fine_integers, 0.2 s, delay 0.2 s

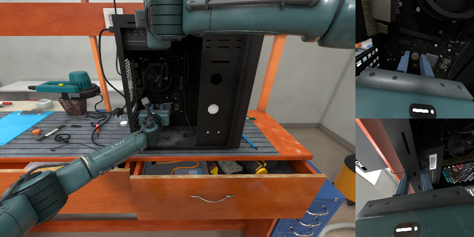R 629 73 1377, 96 29 0, 0 0 -100, 30. L 777 90 1060, 100 0 1, 0 -100 0, 28. Base. Head 0 29. Camera 121 0 1360, 88 0 -48, 0 -100 0
62940,7304,137703,-13355,9869,-9876,2987,77667,9009,105990,22145,36,22275,2803,0,0,0,13,4977

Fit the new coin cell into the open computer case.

62941,7401,137703,-13355,9870,-9877,5987,77602,9001,106095,22137,46,22278,2856,-4,19,-1,14,4975
